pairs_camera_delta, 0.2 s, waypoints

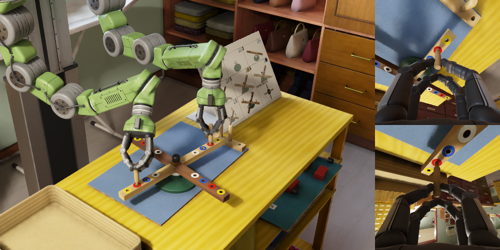R -152 121 1396, -10 97 -23, 99 8 -10, 8, tips 18 -13 146, 18 11 146, -18 4 145, -18 -5 145. L 75 14 1583, -1 92 40, 99 6 -12, 7, tips 18 12 146, 18 -11 146, -18 -3 145, -18 6 145. Base. Camera 987, 1 -85 -53

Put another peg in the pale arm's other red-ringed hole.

R: position x=+0 y=+4 z=+2 grip=-8 thumb thumb_x=+0 thumb_y=+26 thumb_z=-15 index index_x=+0 index_y=-36 index_z=-24 middle middle_x=+0 middle_y=-35 middle_z=-25 ring ring_x=+0 ring_y=+34 ring_z=-24 | L: position x=+0 y=+4 z=+3 rotation rx=+0.0 ry=+0.0 rz=+0.0 grip=-7 thumb thumb_x=+0 thumb_y=-25 thumb_z=-14 index index_x=+0 index_y=+37 index_z=-23 middle middle_x=+0 middle_y=+35 middle_z=-26 ring ring_x=+0 ring_y=-35 ring_z=-25 | base forward=+0 left=+0 turn_left=+0.0
